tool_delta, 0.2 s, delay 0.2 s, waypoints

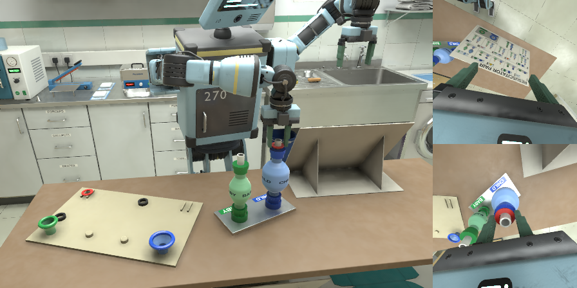R 191 443 924, 0 100 0, 100 0 7, 41. L 489 240 1159, 0 100 0, 95 0 30, 110. Base. Camera 700, 0 43 90, 100 1 0

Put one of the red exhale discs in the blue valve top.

R499499505500499500497 L500500499500500500500 B500500500
